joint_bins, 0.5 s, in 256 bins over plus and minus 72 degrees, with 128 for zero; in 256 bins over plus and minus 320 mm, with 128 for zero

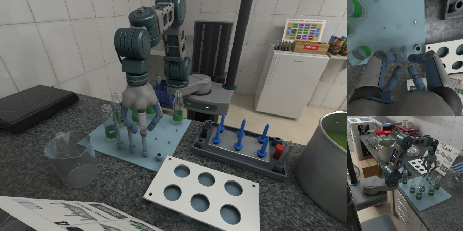R joints 27 -31 17 93 0 70 -32, 599 -41 139, 0 0 -100, 80 60 0, 30, tips 0 -24 157, 24 0 157, 0 24 158, -24 0 157. Torso joints 543. Base. Camera 978 228 484, -77 -32 -55, -39 92 1

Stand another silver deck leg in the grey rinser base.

128 128 130 131 128 123 128 29 128 131 128 126 128 128 128 125 128 130 128 128 128 128 128 128
